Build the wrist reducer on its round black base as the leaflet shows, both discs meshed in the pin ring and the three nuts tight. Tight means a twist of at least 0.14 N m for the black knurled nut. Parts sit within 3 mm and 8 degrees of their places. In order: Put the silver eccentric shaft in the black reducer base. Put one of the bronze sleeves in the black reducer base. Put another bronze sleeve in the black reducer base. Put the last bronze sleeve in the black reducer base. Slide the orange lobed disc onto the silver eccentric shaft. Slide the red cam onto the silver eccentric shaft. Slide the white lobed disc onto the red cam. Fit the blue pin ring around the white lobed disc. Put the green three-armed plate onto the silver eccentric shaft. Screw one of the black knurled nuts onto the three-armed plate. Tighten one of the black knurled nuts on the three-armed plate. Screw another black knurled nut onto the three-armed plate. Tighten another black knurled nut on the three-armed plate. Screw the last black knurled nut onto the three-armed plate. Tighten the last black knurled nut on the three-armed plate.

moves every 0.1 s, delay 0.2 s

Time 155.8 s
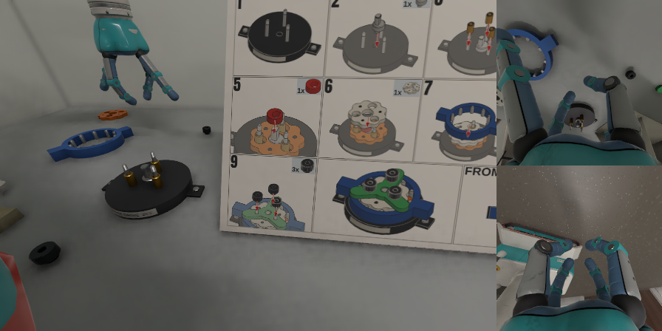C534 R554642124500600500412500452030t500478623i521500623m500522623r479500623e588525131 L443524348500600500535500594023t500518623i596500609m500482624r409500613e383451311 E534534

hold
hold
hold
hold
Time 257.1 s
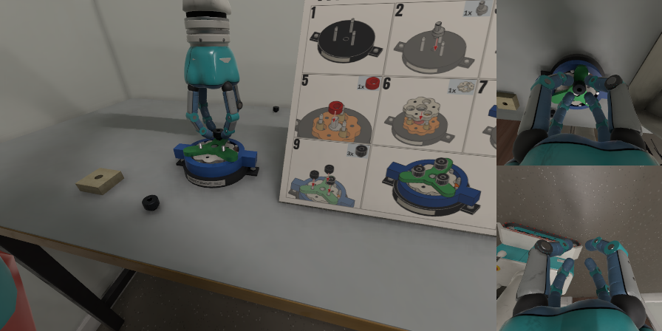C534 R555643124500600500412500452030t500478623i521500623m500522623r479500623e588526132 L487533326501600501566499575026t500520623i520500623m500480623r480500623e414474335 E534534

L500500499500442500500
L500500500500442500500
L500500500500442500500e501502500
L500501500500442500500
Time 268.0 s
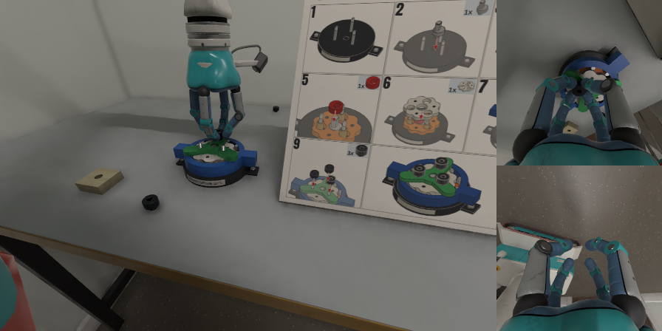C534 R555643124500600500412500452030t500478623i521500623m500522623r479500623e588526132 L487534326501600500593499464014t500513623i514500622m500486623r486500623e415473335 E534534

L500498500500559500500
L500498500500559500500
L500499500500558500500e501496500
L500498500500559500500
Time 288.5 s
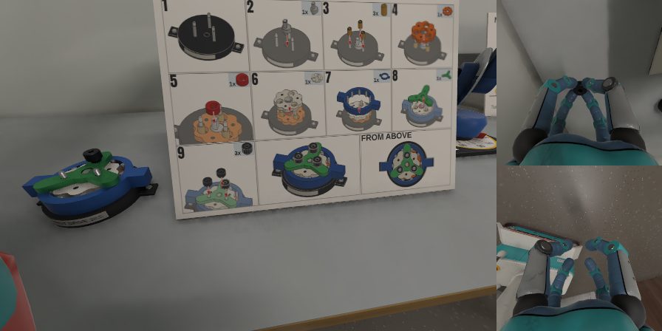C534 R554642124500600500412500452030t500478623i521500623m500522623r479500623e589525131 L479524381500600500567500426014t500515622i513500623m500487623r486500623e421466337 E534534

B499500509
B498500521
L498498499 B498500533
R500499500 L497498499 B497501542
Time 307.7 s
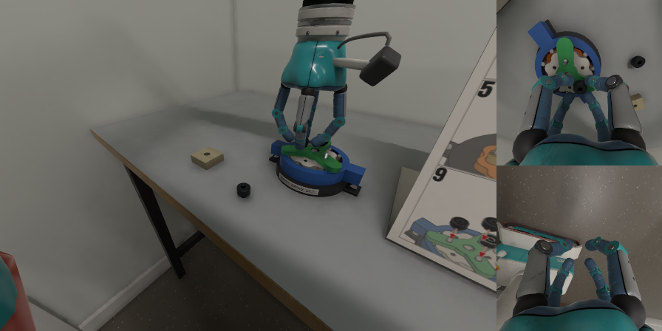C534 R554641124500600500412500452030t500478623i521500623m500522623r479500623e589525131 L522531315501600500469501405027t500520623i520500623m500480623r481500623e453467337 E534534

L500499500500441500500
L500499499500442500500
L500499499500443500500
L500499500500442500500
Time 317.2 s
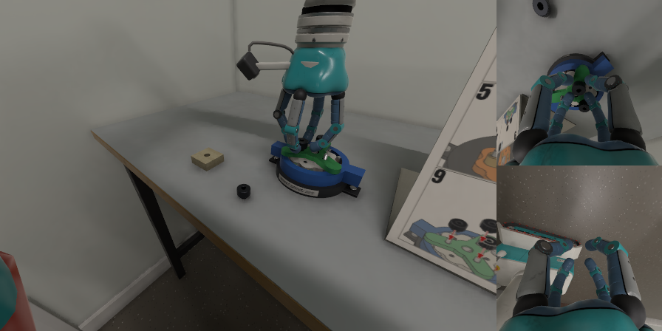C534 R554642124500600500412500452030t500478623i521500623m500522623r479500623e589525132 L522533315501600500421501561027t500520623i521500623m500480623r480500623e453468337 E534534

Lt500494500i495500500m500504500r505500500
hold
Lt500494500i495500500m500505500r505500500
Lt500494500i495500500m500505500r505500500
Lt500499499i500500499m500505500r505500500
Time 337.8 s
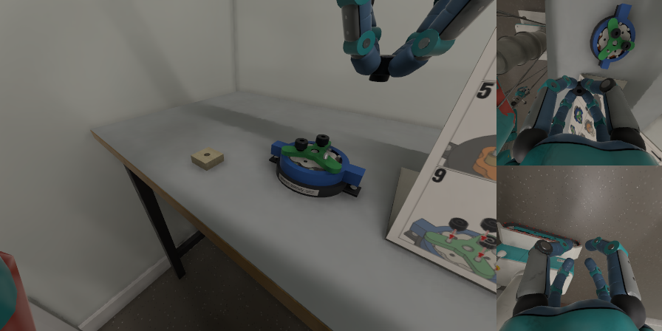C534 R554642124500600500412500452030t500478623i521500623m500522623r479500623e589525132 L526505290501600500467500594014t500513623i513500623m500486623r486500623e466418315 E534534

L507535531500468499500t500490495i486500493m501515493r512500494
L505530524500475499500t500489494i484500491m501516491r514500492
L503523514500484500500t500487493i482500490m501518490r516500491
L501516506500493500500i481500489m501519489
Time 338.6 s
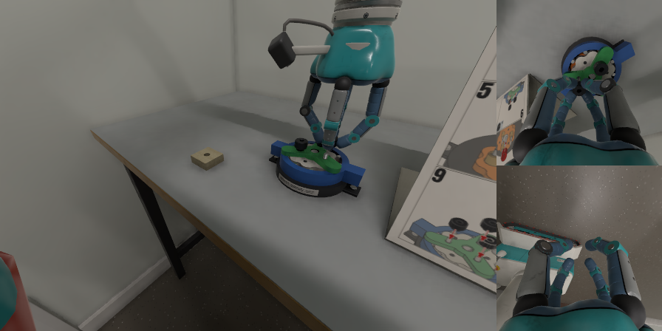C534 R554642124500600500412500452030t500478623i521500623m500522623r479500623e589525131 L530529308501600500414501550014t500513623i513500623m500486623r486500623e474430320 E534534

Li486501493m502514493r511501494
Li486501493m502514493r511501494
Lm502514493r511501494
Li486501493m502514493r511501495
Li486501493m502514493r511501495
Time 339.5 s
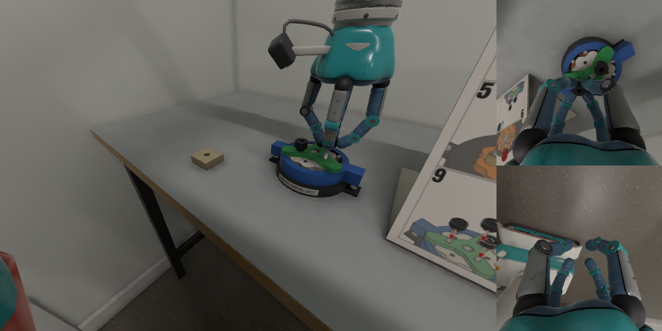C534 R554642124500600500412500452030t500478623i521500623m500522623r479500623e589525131 L530529308502600500414501551014t500513623i513500623m500486623r485500623e474430320 E534534

L499505499i486501493m502514493r511501495
L499505499i486501493m502514493r512501495
L500504500m502514493r512501494
L500503500500499500500i486501492m502514493r511501494
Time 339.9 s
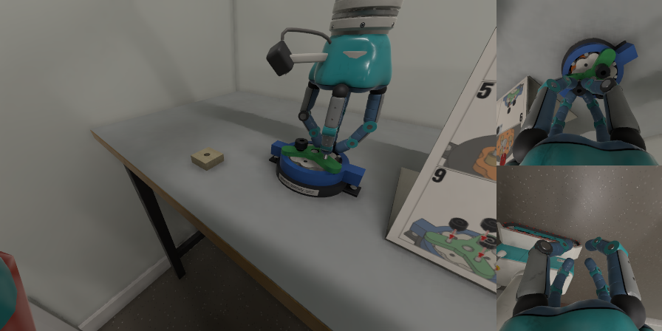C534 R554642124500600500412500452030t500478623i521500623m500522623r479500623e589525131 L530531308501600500414501551014t500513623i513500623m500486623r485500623e475430320 E534534

Lt500490495i485501492m502515492r512501494
Lt500489494i483501491m502516491r514501493
Lt500488494i482501490m502518490r516501492
Lt500487493i481501489m502519490r516501491
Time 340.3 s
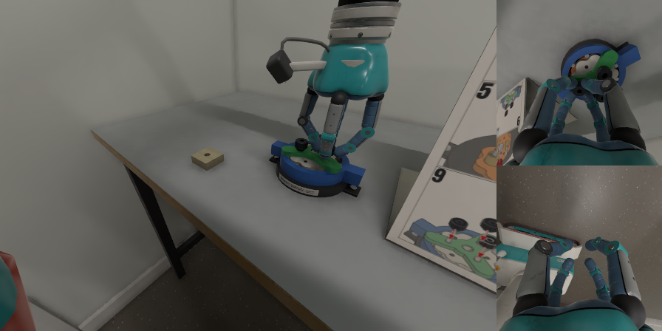C534 R554642124500600500412500452030t500478623i521500623m500522623r479500623e589525132 L530532308501600500413501550014t500513623i513500623m500486623r485500623e475431320 E534534

Li481501489m502519490r516501491
Li481501489m502519490r516501491
Li481501489m502519490r516501492
Li481501489m502519490r516501492
L500500500500504500500i481501489m502519490r516501492
L500500500501525500500i481501489m502519489r516501491
L500500500501547501500i481501489m502519489r516501491
L500500500500557501500i481501489m502519489r516501491
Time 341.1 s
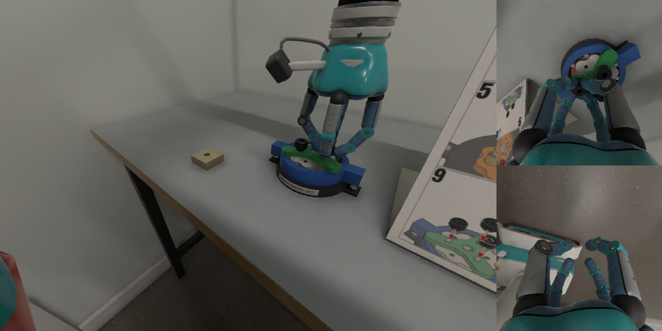C534 R554642124500600500412500452030t500478623i521500623m500522623r479500623e589525132 L530532308501600500417501557014t500513623i513500623m500486623r486500623e475431320 E534534

L501500500500559501500i481501489m502519489r516501491e497512508
L500500500501560500500i481501489m502518490r516501492
L500500499500559500500i481501489m502519490r516501492
L500500499500559501500i481501489m502519490r516501492
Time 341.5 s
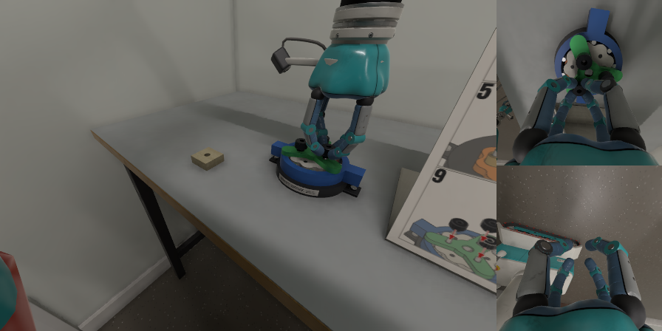C534 R554642124500600500412500452030t500478623i521500623m500522623r479500623e589525131 L530532308500600500488500599014t500513623i513500623m500486623r486500622e473436324 E534534

L500500499500560500500i481501489m502518490r516501492
L500500499500561500500i481501489m502519489r516501491
L500500499500560500500i481501489m502519490r516501492e497509505
L500500499499560499500i481501489m502519490r516501492
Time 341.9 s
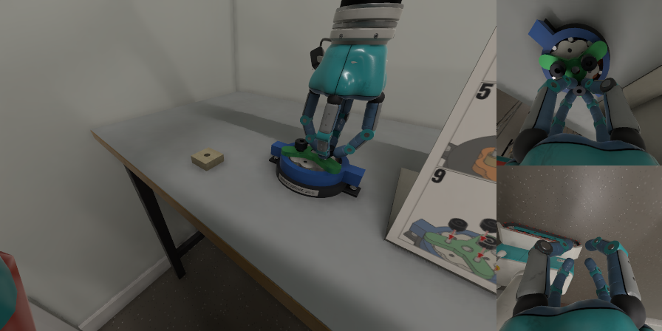C534 R554642124500600500412500452030t500478623i521500623m500522623r479500623e589525132 L530532308501600501570499572014t500513623i513500623m500486623r486500623e470441327 E534534

L499501499499559499500i481501489m502519490r516501492
L499501499500559499500i481501489m502519490r516501492
L499501499500559498500i481501489m502519489r516501491e496509504
L499501499500559498500i481501489m502519490r516501492
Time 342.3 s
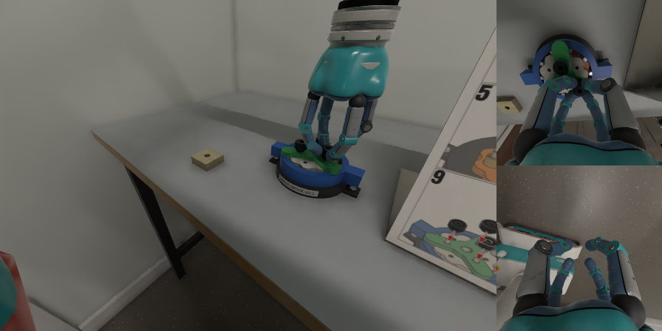C534 R554642124500600500412500452030t500478623i521500623m500522623r479500623e589525132 L530533308502600500599498490014t500513623i513500623m500486623r486500623e468446329 E534534

L499501500500559498500i481501489m502519490r516501492
L499501500500559499500i481501489m502519490r516501492e497507503
L499501500501559499500i481501489m502518490r516502492
L499501500502559500500i481501489m503518490r516502492
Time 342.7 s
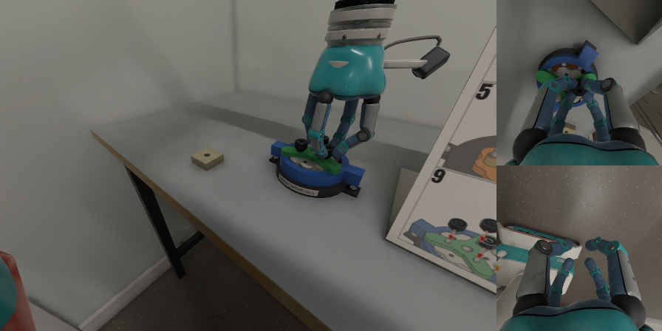C534 R554642124500600500412500452030t500478623i521500623m500522623r479500623e589525132 L530533308504600498554496416014t500513623i513500623m500486623r486500623e466449332 E534534

L499501500502559500500i481502489m503518490r516502492
L499501500502560500500i481502489m503518490r516502492
L499501500502559501500i481502489m503518490r516502492e502503500
L499501500502559501500i481502489m503518490r516502492
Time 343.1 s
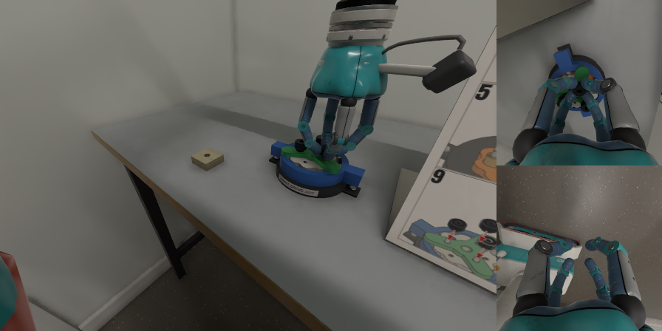C534 R554642124500600500412500452030t500478623i521500623m500522623r479500623e589525132 L530533308503600499468500405014t500513623i513500623m500486623r486500623e465452332 E534534

L499501500501559501500i481502489m503519490r515502492
L499501500501560501500i481502489m503518490r516502492
L499501500501555501500i481502489m503518490r516502492e501502500
L500501500500534501500i481502489m503519490r516502492
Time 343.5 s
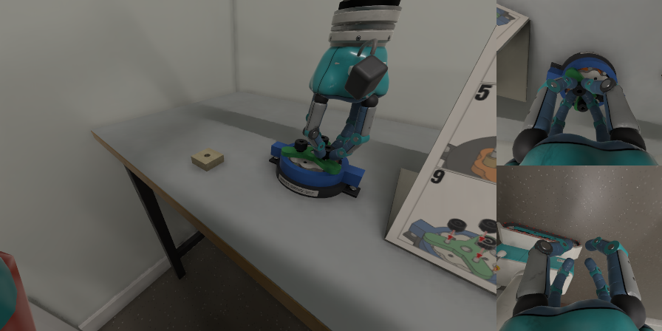C534 R554642124500600500412500452030t500478623i521500623m500522623r479500623e589525132 L530533308501600500406501466014t500513623i513500623m500486623r486500623e466454333 E534534

Li481502489m503519490r516502492
L500501500500502500500i481502489m503518490r516502492
Li481502489m503518490r516502492
L500501500500499500500t500490495i485501492m502514493r512501494
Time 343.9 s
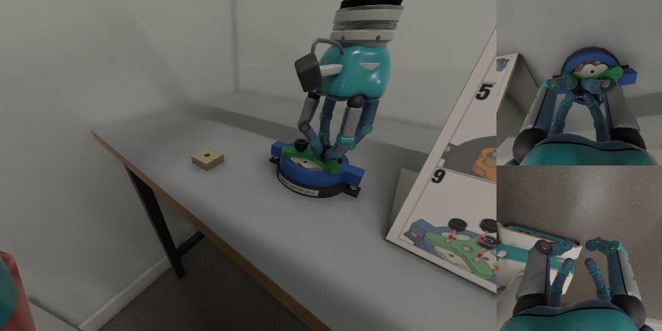C534 R554642124500600500412500452030t500478623i521500623m500522623r479500623e589525132 L530533308500600500400500507014t500513623i513500623m500486623r486500623e466454333 E534534

L500500500500494500500t500497499i495500498m501505498r504500498
L500500500500486500500t500501500i501500500m500499500r499500500
L500500500500468500500t500502500i502500500m500498500r498500500
L499499500500451500500t500503500i503500500m500497500r497500500
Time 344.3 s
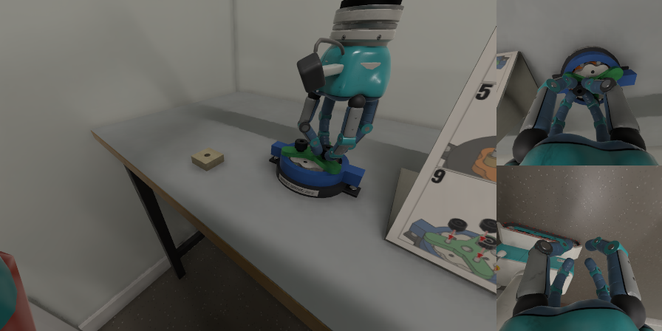C534 R554642124500600500412500452030t500478623i521500623m500522623r479500623e589525132 L530532308501600501400501501015t500514623i514500623m500485623r485500623e466454333 E534534

L499498500499443499500t500504500i504500500m500496500r496500500
L500497500499442499500t500504500i505500500m500496500r497500500e497494500
L500498500498442499500
L500498500498442499500i502500500
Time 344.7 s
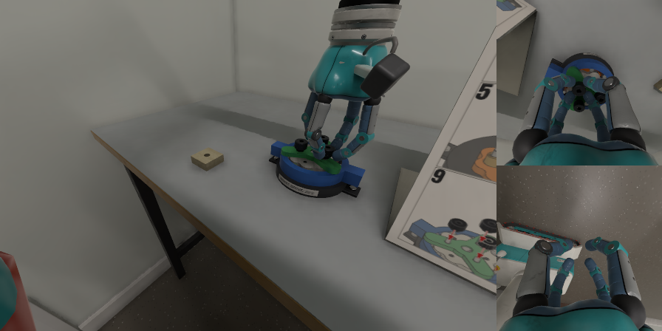C534 R554642124500600500412500452030t500478623i521500623m500522623r479500623e589525132 L530532308501600500425501434023t500518623i517500623m500482624r481500623e466453332 E534534

L499498500498442500500e499494499
L499498500498442500500
L500499499499443501500
L500499500499442501500e503493497
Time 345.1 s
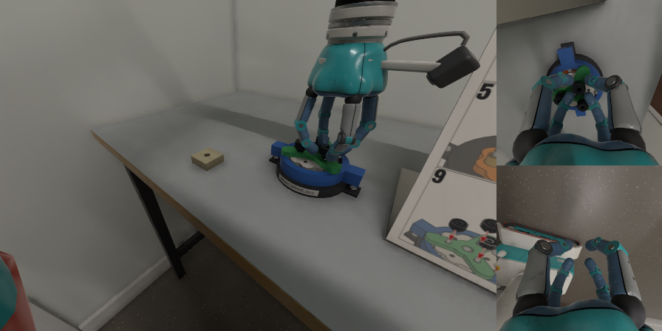C534 R554642124500600500412500452030t500478623i521500623m500522623r479500623e589525131 L530532308503600498503498400027t500520623i520500624m500480624r480500623e465451332 E534534

L500499500499442501500
L500499499499442502500
L500499499500442502500e506491495
L500498500501443502500
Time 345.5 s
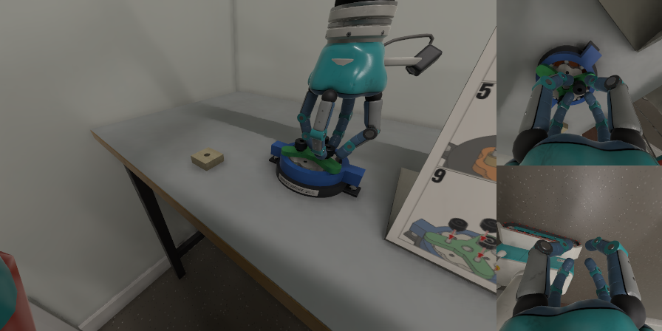C534 R554642124500600500412500452030t500478623i521500623m500522623r479500623e589525132 L530532308503600498579497439027t500520623i520500624m500479624r480500623e466448331 E534534

L500498500501442501500
L500499500501442501500
L500499499500442501500e506490494
L500498499500442500500
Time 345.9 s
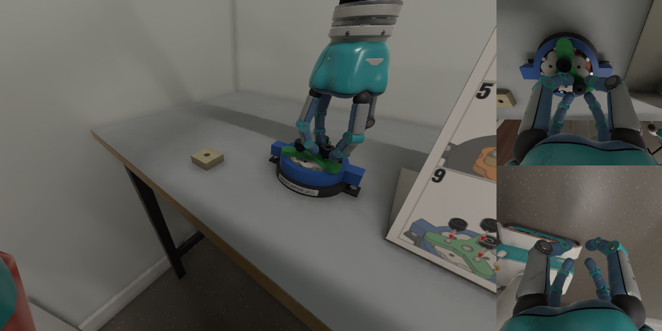C534 R554642124500600500412500452030t500478623i521500623m500522623r479500623e589525131 L530532308501600500597499522027t500520623i520500624m500479624r480500623e468444329 E534534

L500499500500443500500
L499499500500443500500
L500499500500442500500e507488491
L500500499500442500500
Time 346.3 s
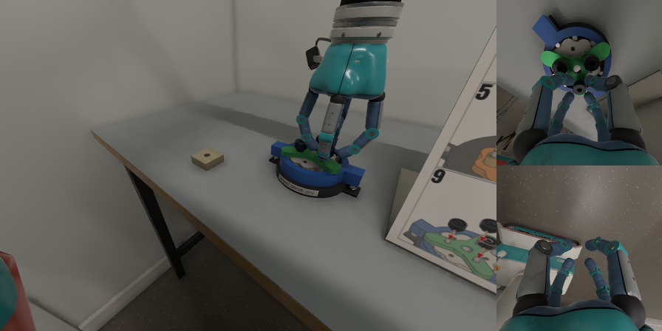C534 R554642124500600500412500452030t500478623i521500623m500522623r479500623e589525132 L530532308500600500545500589027t500520623i520500624m500479624r480500623e471440327 E534534

L500500499501442500500
L500500500500442500500
L500500500500442500500
L500500500500447500500
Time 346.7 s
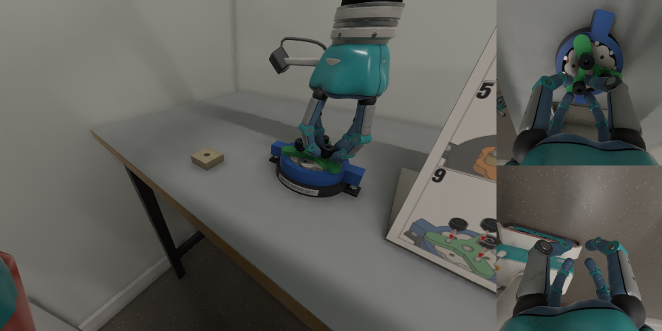C534 R554642124500600500412500452030t500478623i521500623m500522623r479500623e589525131 L530532308500600501459499591027t500520623i520500624m500479624r480500623e474435323 E534534

L500499500500467499500
L499499500500488500500
hold
hold
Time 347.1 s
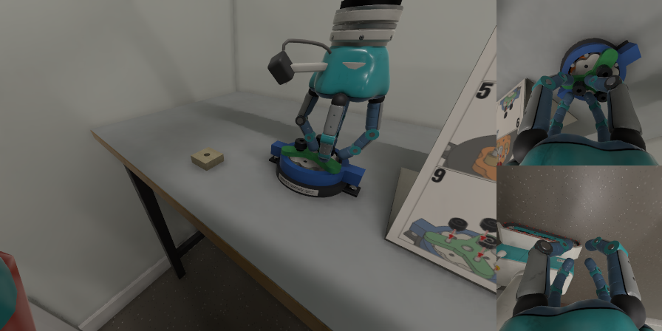C534 R554642124500600500412500452030t500478623i521500623m500522623r479500623e589525132 L530533308501600500414500550027t500520623i520500624m500479624r480500623e476431319 E534534

Lt500496500i495500500m500505500r504500500
Lt500495500i494500500m500506500r505500500
Lt500495500i494500500m500506500r505500500
Lt500495500i494500499m500506499r505500500
Li499500499m500507499r505500500
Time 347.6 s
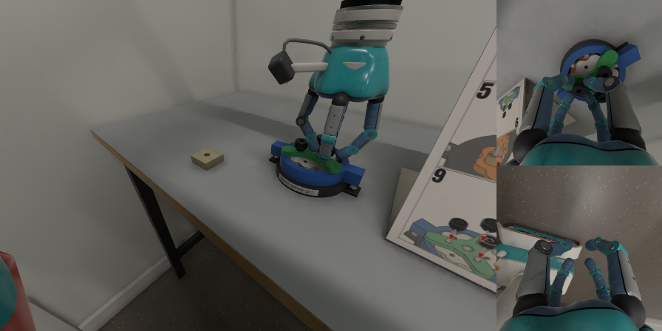C534 R554642124500600500412500452030t500478623i521500623m500522623r479500623e589525131 L530533308500600500413500550021t500517623i517500624m500483624r483500623e476431319 E534534

Lt500497498i494500497m500506497r505500498
Lt500492495i487500493m500513493r511500493
Lt500491494i485500492m500514492r513500492
L500499499500504500500t500491495i486500493
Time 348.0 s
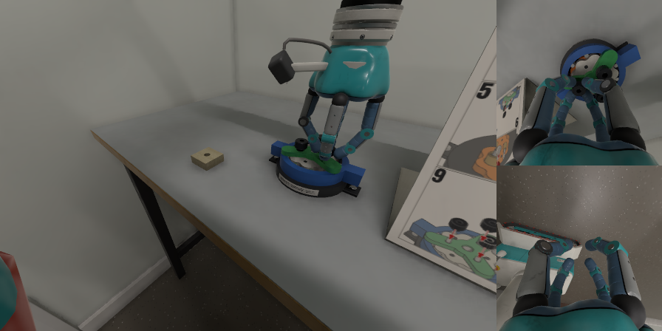C534 R554642124500600500412500452030t500478623i521500623m500522623r479500623e589525131 L530533308500600500414500550015t500514624i515500624m500486624r486500624e476431319 E534534

L500498499500525500500r512500494
L500498500500547500500
L500499500500557500500
L500498499500559500500i486500493m500514492r513500493
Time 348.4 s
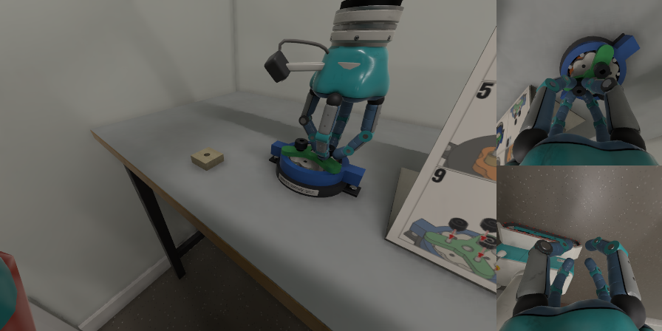C534 R554642124500600500412500452030t500478623i521500623m500522623r479500623e589525131 L530533308500600500430500571014t500514623i514500623m500486623r486500623e476432320 E534534

L499498500500558500500t500490495i484500492m500516491r514500492
L499499500500558500500t500488494i482500491m500517490r516500491
L500499500500559500500i482500490m500518489r517500490e496509506
L500499500500560500500t500489495i484500492m500517491r515500492
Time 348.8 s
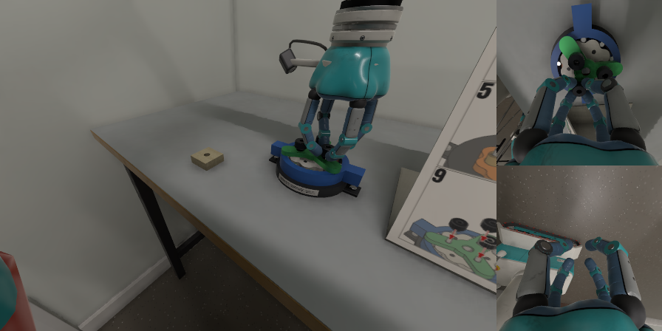C534 R554642124500600500412500452030t500478623i521500623m500522623r479500623e589525131 L530533308500600500510500599014t500514623i514500623m500486623r486500623e472438325 E534534

L499499500500559500500t500488493i482500490m500518489r517500490
L499499500500558500500
L499499500500559499500t500489494i484500491m500516491r515500492
L499499500499559499500t500488494i482500491m500518490r517500491e494507505
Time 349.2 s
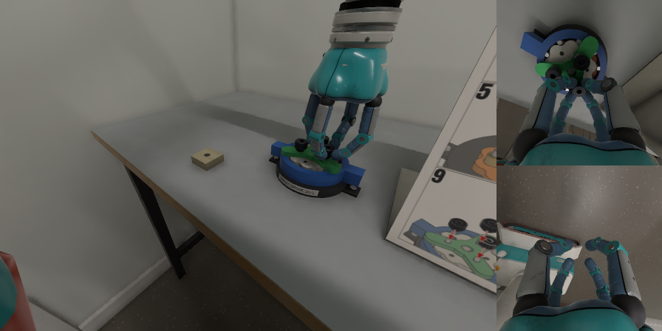C534 R554642124500600500412500452030t500478623i521500623m500522623r479500623e589525131 L530533308500600500584499554014t500514623i514500623m500486623r486500623e470442328 E534534

L499499500499559499500
L499499500500559498500i482500490
L499499500500559498500
L499499500500559498500e497507503
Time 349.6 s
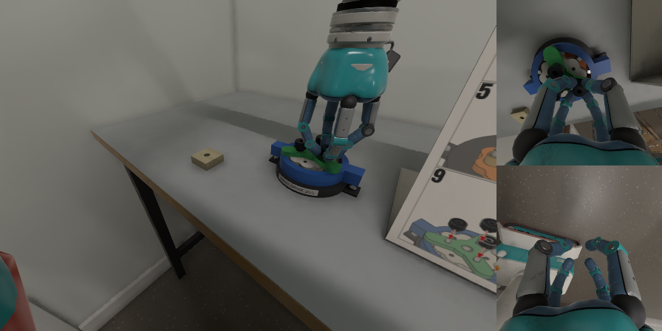C534 R554642124500600500412500452030t500478623i521500623m500522623r479500623e589525132 L530533308502600499595498468014t500514623i514500623m500486623r486500623e468446330 E534534

L499499499501559498500
L499499499501560499500
L500499500502559500500
L500499499502558500500e500504501
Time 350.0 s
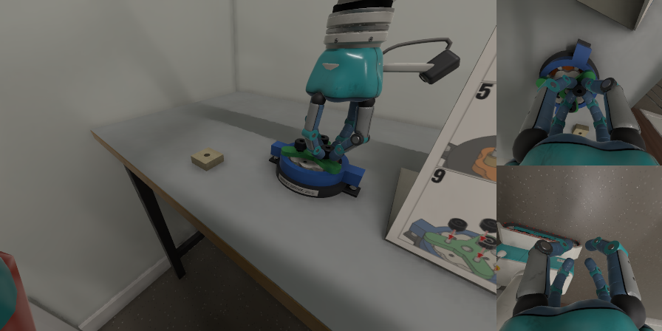C534 R554642124500600500412500452030t500478623i521500623m500522623r479500623e589525131 L530533308504600498533497406014t500514623i514500623m500486623r487500623e466450332 E534534

L500499499502559500500
L500499499502560501500t500489494i484501491m500516491r515501492
L500499499501559501500t500488493i482501490m500518490r517501490e502503500
L500499499501559501500i482501490r517501490
